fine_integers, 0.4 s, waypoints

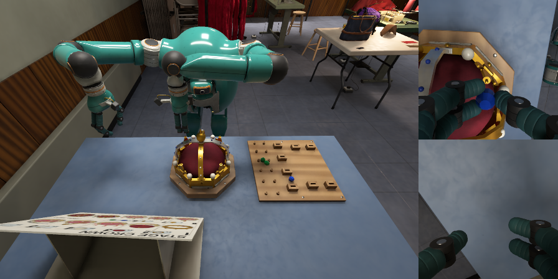R 495 -270 972, -1 0 -100, 94 -34 -1, 40, tips 0 -29 145, 12 28 146, -12 28 146. L 470 -5 971, -1 0 -100, -99 -10 1, 9, tips 0 14 145, 12 -11 146, -12 -13 146. Base. Camera 988 157 1421, -71 -10 -70, -12 99 -2
49465,-26966,97226,-25722,-18003,132,3951,0,-2896,14517,1152,2756,14612,-1151,2774,14609,47005,-489,97121,23318,-20988,-191,878,0,1365,14450,1151,-1117,14615,-1152,-1329,14624,0,0,0

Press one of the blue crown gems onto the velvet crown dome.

49438,-26956,97230,-25722,-18000,128,3969,0,-2907,14514,1152,2767,14606,-1152,2785,14603,47009,-520,96125,23305,-20983,-133,0,0,435,14040,1152,-502,14380,-1151,-592,14328,1,0,0
